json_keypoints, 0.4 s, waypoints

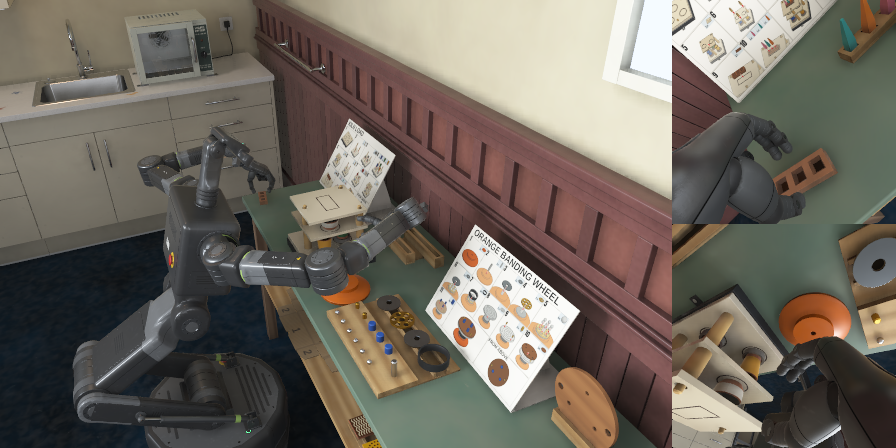R 515 -202 202, -43 90 -9, -7 -13 -99, 52, tips 15 13 124, 24 80 125, 6 81 125, -10 41 66, -22 39 59. L 377 495 48, -1 0 -100, -98 19 1, 46, tips 15 -16 124, 24 -77 126, 6 -78 125, -10 -40 66, -22 -39 60. Base. Camera -83 -1590 1120, 30 81 -51, 93 -37 -4
{"right": {"points": [566.5, -309.8, 212.7, 517.2, -197.3, 237.4, 512.1, -207.0, 166.2], "thumb": [14.8, 13.3, 124.2], "index": [23.7, 80.3, 125.3], "middle": [6.5, 80.6, 125.1], "ring": [-10.1, 40.6, 65.6], "little": [-21.6, 39.5, 59.2]}, "left": {"points": [378.0, 494.8, 167.6, 344.8, 501.4, 47.8, 409.8, 489.0, 47.4], "thumb": [14.7, -16.3, 124.4], "index": [24.1, -77.4, 125.6], "middle": [6.2, -77.5, 125.2], "ring": [-10.1, -40.2, 65.8], "little": [-21.7, -38.7, 59.5]}, "base": [0.0, 0.0, 0.000]}

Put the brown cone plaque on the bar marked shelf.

{"right": {"points": [566.8, -309.4, 213.5, 516.6, -197.2, 237.6, 511.3, -207.2, 167.1], "thumb": [14.9, 13.9, 124.2], "index": [23.7, 79.8, 125.3], "middle": [6.4, 80.7, 125.1], "ring": [-10.1, 40.6, 65.7], "little": [-21.0, 39.3, 58.9]}, "left": {"points": [380.1, 495.1, 162.2, 347.8, 500.6, 42.5, 409.7, 488.8, 41.8], "thumb": [14.7, -20.3, 124.4], "index": [23.1, -75.4, 125.6], "middle": [6.2, -76.5, 125.2], "ring": [-10.1, -40.3, 65.9], "little": [-21.4, -38.7, 59.6]}, "base": [-0.4, -0.1, 0.001]}
